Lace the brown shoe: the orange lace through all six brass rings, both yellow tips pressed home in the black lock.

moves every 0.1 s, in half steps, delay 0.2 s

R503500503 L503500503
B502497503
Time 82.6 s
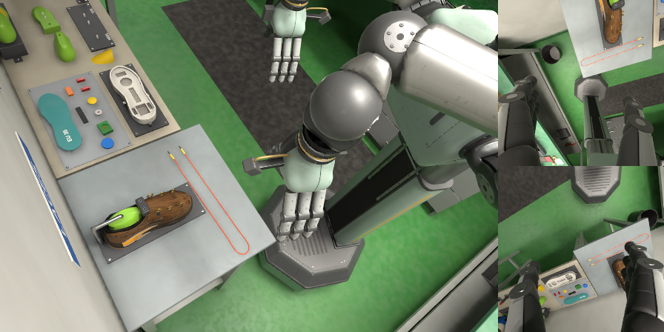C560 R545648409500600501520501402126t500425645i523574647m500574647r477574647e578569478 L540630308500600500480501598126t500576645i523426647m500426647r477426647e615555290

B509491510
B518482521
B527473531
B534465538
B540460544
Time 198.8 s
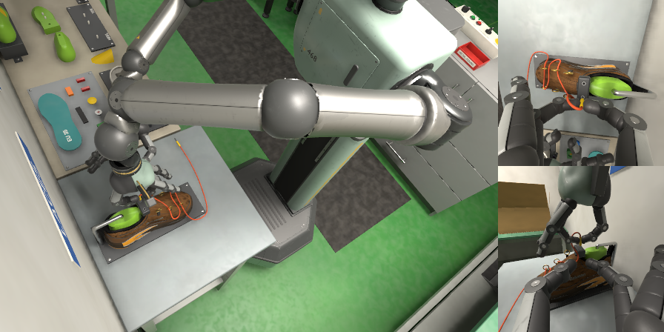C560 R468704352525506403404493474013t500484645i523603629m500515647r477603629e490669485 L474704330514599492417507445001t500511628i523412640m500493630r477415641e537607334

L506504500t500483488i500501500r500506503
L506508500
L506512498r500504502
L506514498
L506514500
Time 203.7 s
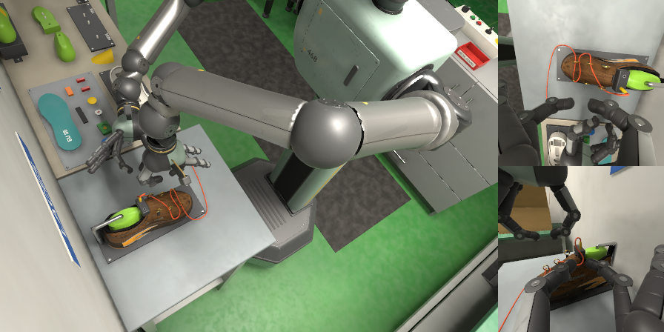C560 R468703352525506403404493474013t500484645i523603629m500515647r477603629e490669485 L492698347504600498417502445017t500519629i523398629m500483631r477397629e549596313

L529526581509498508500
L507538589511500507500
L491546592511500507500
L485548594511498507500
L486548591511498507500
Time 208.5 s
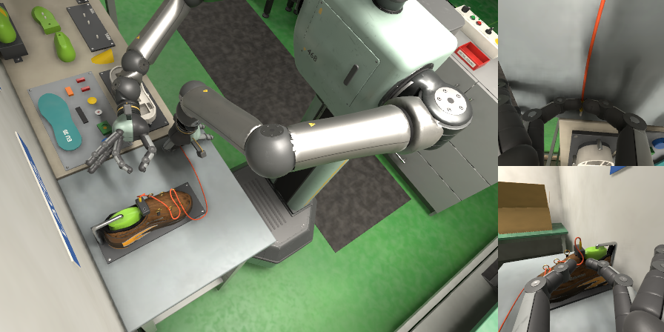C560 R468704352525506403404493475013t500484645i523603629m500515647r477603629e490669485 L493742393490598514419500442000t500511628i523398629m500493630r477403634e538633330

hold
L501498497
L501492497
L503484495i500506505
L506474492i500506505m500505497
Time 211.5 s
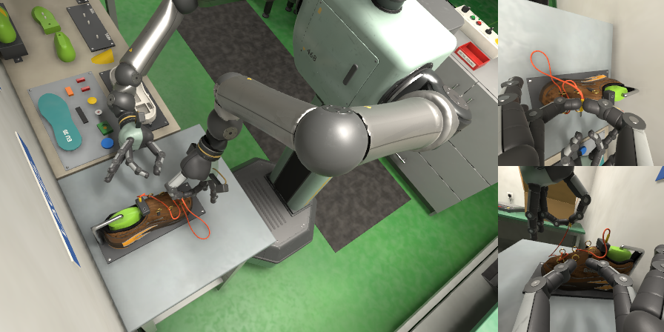C560 R478715353549502413418467453013t500484645i523603629m500515647r477603629e486669473 L496707334466584457421450464000t500511629i523411639m500493631r477411639e546599317

R511514477 L485530499t500498499i500502501m500504498r500502501e492536496
R508508485 L491520499i500499499r500499499e496532493
R504502488 L497510497i500497498r500497498
R503500495 L501504497i500496498
hold
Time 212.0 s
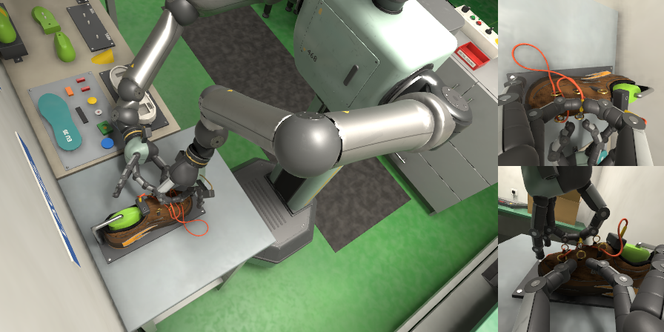C560 R481720347549502413418467453013t500484645i523603629m500515647r477603629e486672467 L491716334465584457422449463000t500511629i523413640m500493631r477413640e543607318

hold
hold
hold
R505496496497500503500 L503498503494496496500
R509496495495500504500 L503500508489494493500r500498499
R511496494493502504500 L498502511489492493500
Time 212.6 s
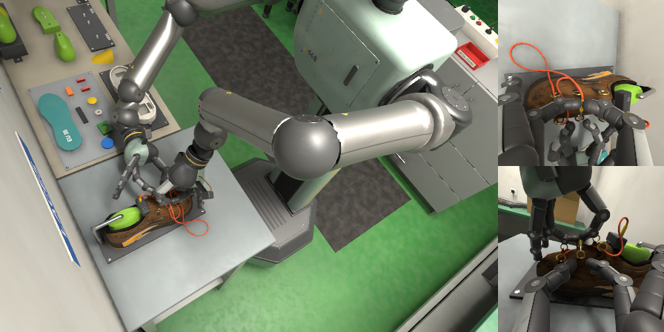C560 R481720347549502413418466453013t500484645i523603629m500515647r477603629e486672467 L491716334466584457422449463000t500511629i523410639m500493631r477411639e543607319

R509496495494502506500 L498502511494494494500
L496502512497496497500
R505498496498500501500 L495504510
L493504511
L493504511
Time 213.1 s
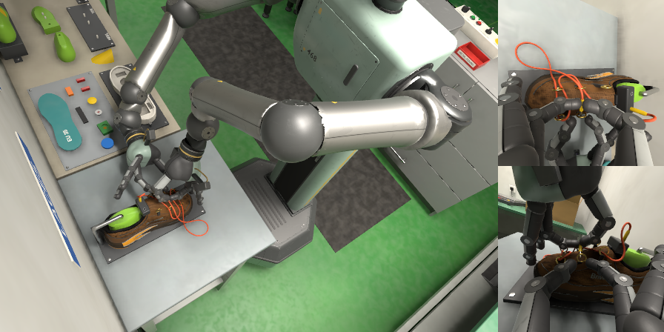C560 R483719346549500413419461455013t500484645i523603629m500515647r477603629e487674467 L489717337473582450421451463000t500511629i523410639m500493631r477409638e539610327

L495504510
L498502507
hold
hold
hold
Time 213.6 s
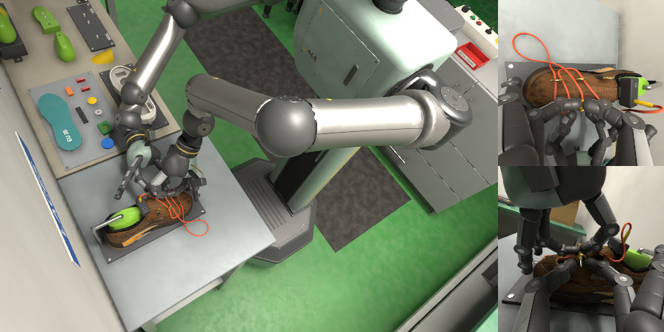C560 R483720345549499413419461455013t500484645i523603629m500515647r477603629e487674467 L487718339473582450421451463000t500511629i523410639m500493631r477409638e538611330

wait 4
L500498500
hold
hold
Rt500503500m500496500
R503500501t500505500m500495500
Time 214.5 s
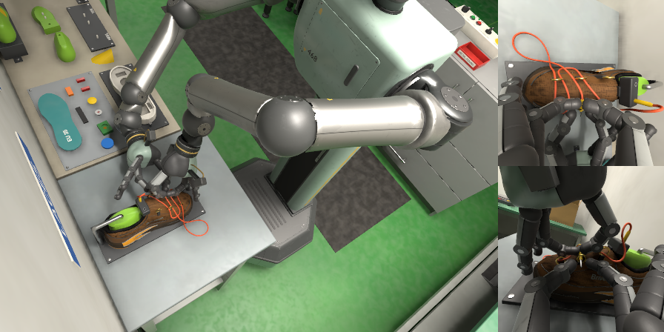C560 R483720345549500413419461455013t500484645i523603629m500515647r477603629e487674467 L487718339472582450421451463000t500511629i523410639m500493631r477409638e538611330

Rm500495500 Lt500497498i500501500m500505497r500502501
Rt500505500m500495500 Li500502501r500503502
Rt500505500m500495500 Li500503502r500504503
Rt500505500m500495500 Li500504502r500504503
Rt500505500m500499499 Lr500504502
Rt500502499i500497502m500494497r500497502 Lr500502501
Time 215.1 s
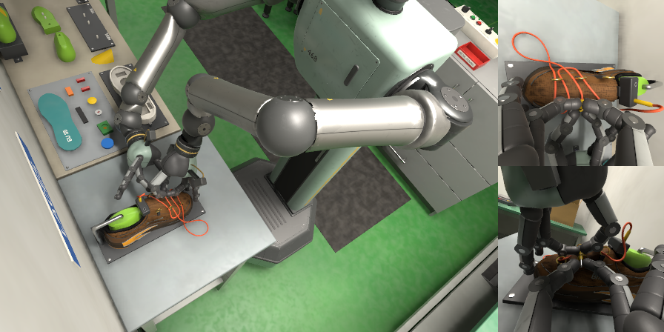C560 R483720346548500413419461455001t500490645i523603629m500509647r477603629e487674467 L487718339472582450421451463000t500511629i523412640m500493631r477412640e538611330

Ri500494505r500494505
Li500501501r500501500
Rm500495498
Ri500496503r500496503
Ri500496503r500496503
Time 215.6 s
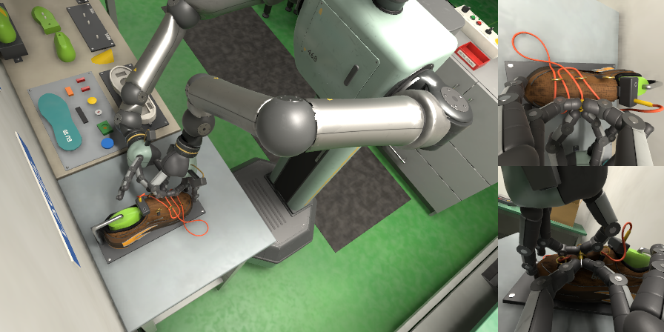C560 R483720346548500413419461455000t500490645i523598633m500508647r477598633e487674467 L487718339472582450421451463000t500511629i523415641m500493631r477415642e538611330

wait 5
Lt500498498i500498499m500504497r500498499
Lt500501499i500491495m500500498r500492496
Lt500505500i500487491m500494500r500488493
Lt500506500i500484488m500493500r500484489
Lt500507501m500493501r500488491
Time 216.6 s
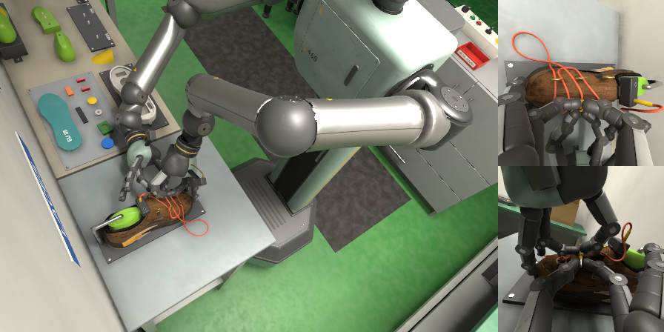C560 R483720346549500413419461455000t500490645i523594636m500508647r477594636e487674467 L487718339472582450421451463000t500510628i523410639m500492630r477411639e538612330

Lt500507501i500491492m500496500
Lt500507502i500496496
Lt500507502i500496497
hold
Lt500506503
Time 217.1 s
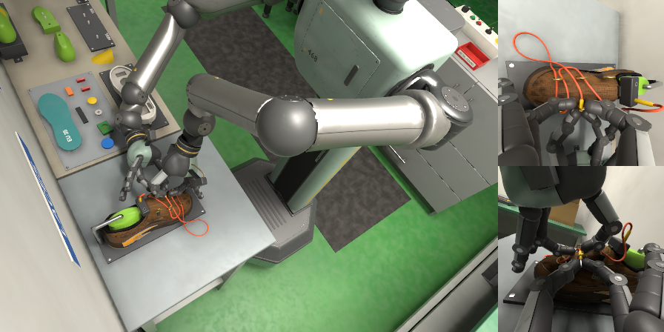C560 R483720346548500413419461455000t500490645i523594636m500508647r477594636e487674467 L488718339472582450421451463011t500514627i523400632m500485631r477398629e538612330

R500500500 L497498499t500506503i500499499
R499502503 L499494503
R496504508 L500490506502502499500t500506503
R494504513 L501486510507504502500
R492504515501500502500 L500484513516506509500t500500501
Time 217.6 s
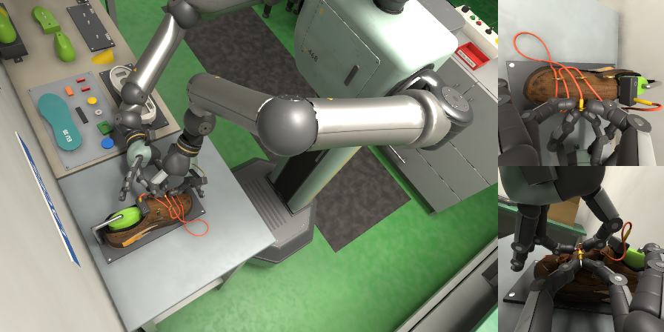C560 R482720346549499413419461455000t500490645i523594636m500508647r477594636e487674467 L487717340472582450422450463015t500518629i523397629m500485631r477398629e538611330

R492504515503502503500 L495486516529512518500t500497499
R491496516507506508500 L489490518537516521500t500496499
R491486518515512514500e489468544 L485490518539518523500t500496499
R492476520522516520500 L484490520542518524500
R491470524525520525500 L484492520542518526500
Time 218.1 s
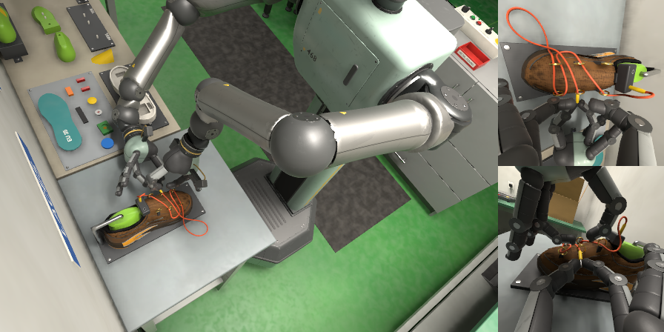C560 R479721350546505411420459456000t500490645i523594636m500508647r477594636e486670473 L484715345457586473424449459015t500518630i523398629m500485631r477398629e547607311

R491466524528522526500 L485496518537516521500e558528421
R492468522530520526500 L485500513524512515500e537526454
R494472519525518523500 L485506511514508510500e520522477
R494480515519514519500 L488508508e503516495
R497488509512508511500 L493508504503500501500e498512501
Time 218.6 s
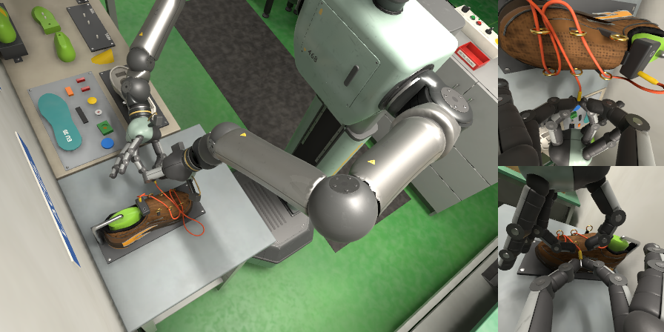C560 R476714356524536410422451460000t500490645i523594636m500508647r477594636e485657489 L479714350441580505427449453013t500517629i523398629m500485631r477398629e558613294

R499494504506504504500 L499502503e500508500
Le500504500
hold
hold
R504498499
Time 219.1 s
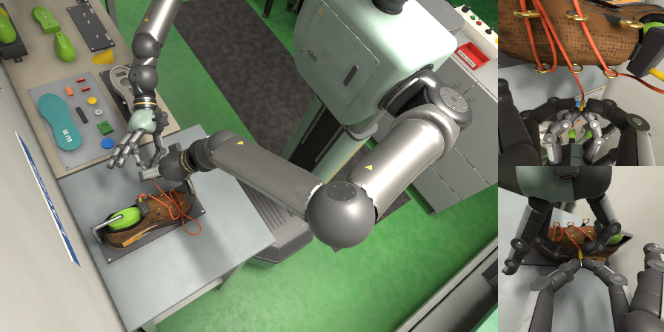C560 R475712358516544412424449460000t500490645i523594636m500508647r477594636e485654491 L478715351440580507428450453013t500516629i523398629m500485631r477398629e558615294

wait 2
L502500499503508503500t500497499m500503500
L499500498504514505500t500496499m500505500
Lt500496500
L504498499501504502500t500496500m500505500
Lt500496500m500505500
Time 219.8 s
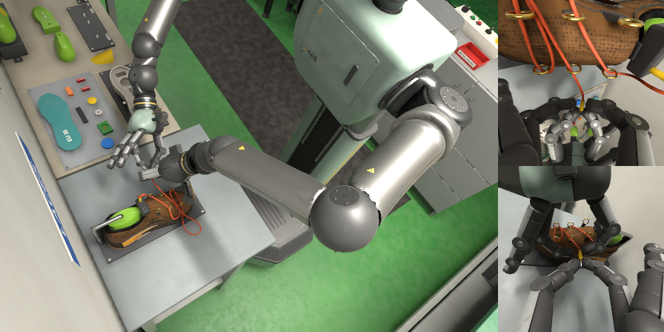C560 R475712358516544412424449460000t500490645i523594636m500508647r477594636e485654491 L477715351439578512426449456008t500514629i523398629m500488631r477398629e560615292

L502498499t500496500m500505500
Lt500496500m500505500
Lt500499498i500501501m500503498
Lt500498497i500505504m500505496r500504503
Li500506505r500506505
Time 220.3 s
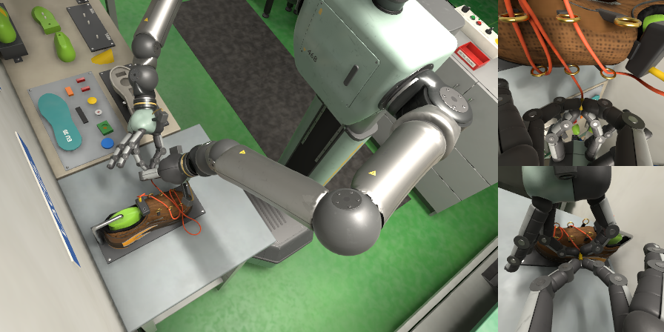C560 R475712358516544412424449460000t500490645i523594636m500508647r477594636e485654491 L477715351439578512426449457000t500510630i523398629m500493632r477398629e560615292

Lt500496498i500506505m500506497r500507506
Li500506505r500504503
Li500506505r500502501
Li500506505
Li500503502r500503502
